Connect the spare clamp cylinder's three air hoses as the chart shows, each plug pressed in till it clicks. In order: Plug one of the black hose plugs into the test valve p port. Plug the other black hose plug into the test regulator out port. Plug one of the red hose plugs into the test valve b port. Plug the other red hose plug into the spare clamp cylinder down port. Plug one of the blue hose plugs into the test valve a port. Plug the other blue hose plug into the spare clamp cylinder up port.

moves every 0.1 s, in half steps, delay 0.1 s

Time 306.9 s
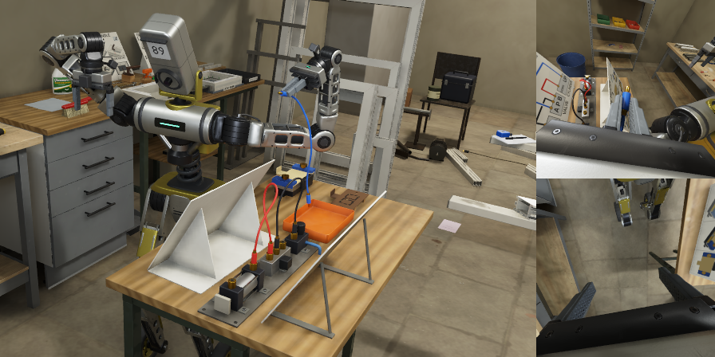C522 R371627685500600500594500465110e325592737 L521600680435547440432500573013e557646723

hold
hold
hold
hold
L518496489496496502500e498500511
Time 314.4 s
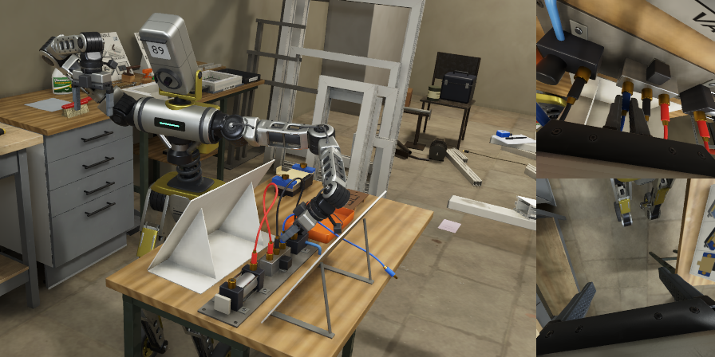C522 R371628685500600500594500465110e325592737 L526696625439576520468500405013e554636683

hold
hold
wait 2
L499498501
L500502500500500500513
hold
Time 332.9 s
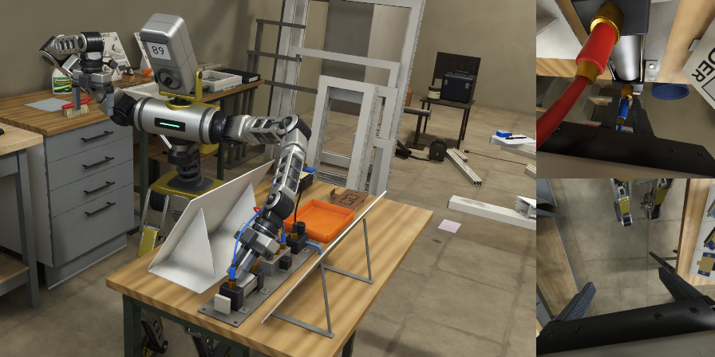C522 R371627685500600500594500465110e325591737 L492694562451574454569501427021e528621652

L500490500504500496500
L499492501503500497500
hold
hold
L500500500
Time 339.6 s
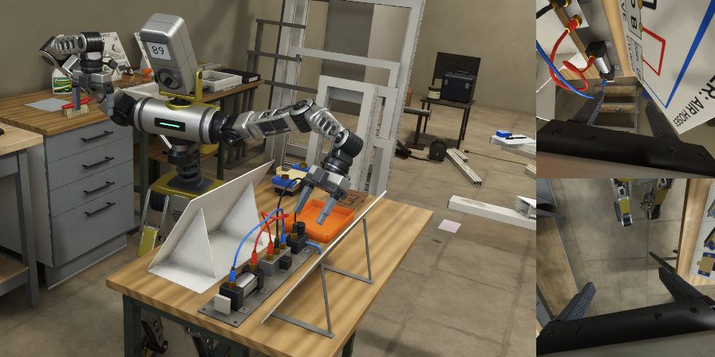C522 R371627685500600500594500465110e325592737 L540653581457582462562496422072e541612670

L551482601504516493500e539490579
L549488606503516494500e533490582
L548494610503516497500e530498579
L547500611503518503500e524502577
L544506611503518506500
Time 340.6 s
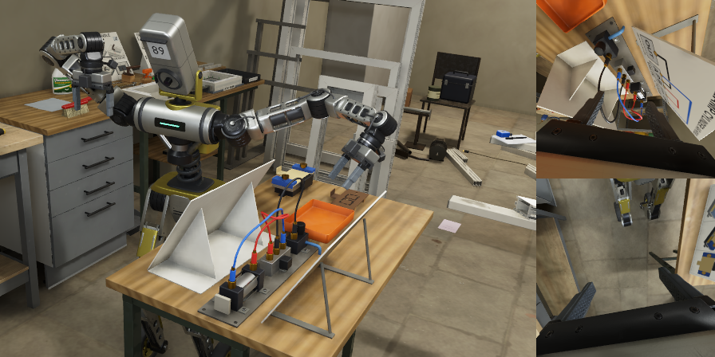C522 R371627685500600500594500465110e325592737 L564654639442578476537499407072e553613711

L518516569500508506500
L510510545500506503500
L504506522
hold
hold
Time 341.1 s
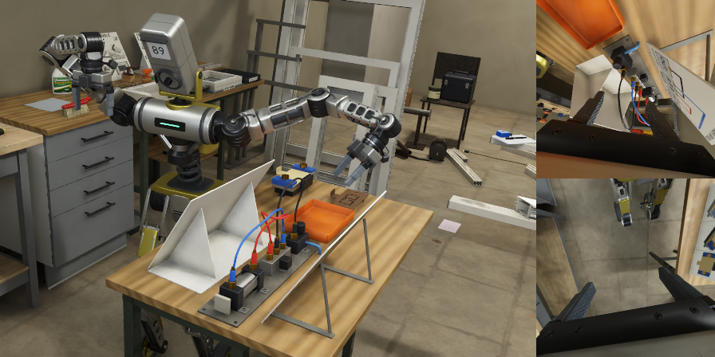C522 R371627685500600500594500465110e325592737 L567656650439576478533500406072e553614717

hold
hold
hold
hold
hold
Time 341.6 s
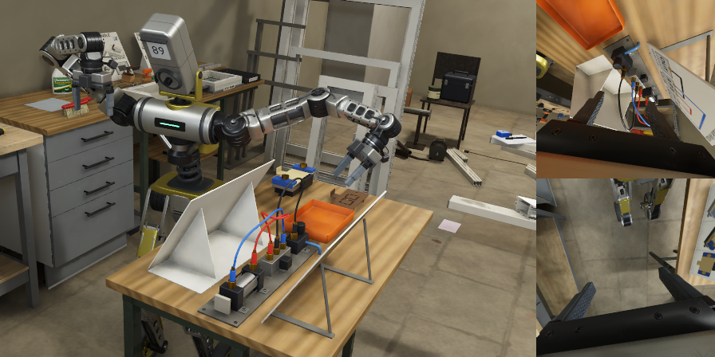C522 R371627685500600500594500465110e325592737 L567656650439577479533500406072e553614716

hold
hold
hold
hold
hold
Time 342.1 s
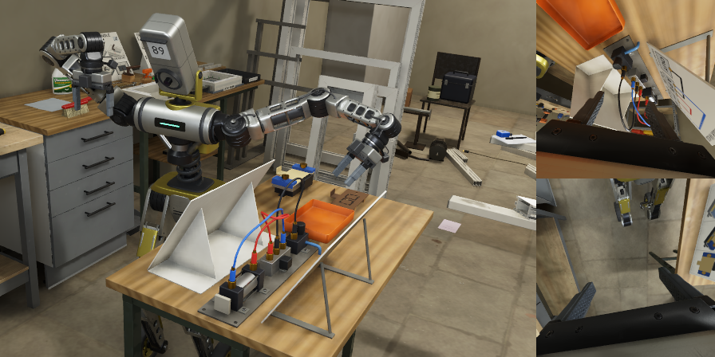C522 R371627685500600500594500465110e325592737 L567656650439577479533500406072e553614716

done
